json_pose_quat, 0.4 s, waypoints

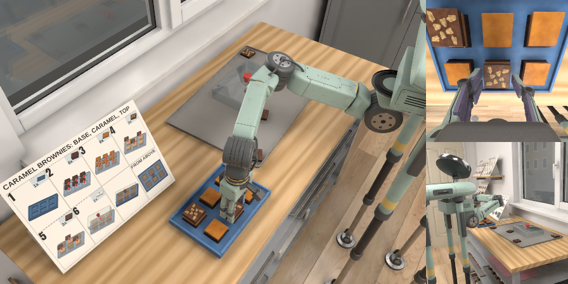R 538 447 55, 0 0 -100, -21 -98 0, 59. Base. Camera 340 1008 989, 29 -61 -74, -90 -43 0
{"arm": {"position": [0.538, 0.447, 0.055], "rotation": [0.000, -0.995, 0.104, -0.002], "gripper": 0.059}, "base": [0.000, 0.000, 0.000]}

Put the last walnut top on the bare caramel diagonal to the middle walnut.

{"arm": {"position": [0.538, 0.447, 0.064], "rotation": [0.002, -0.995, 0.103, -0.003], "gripper": 0.060}}
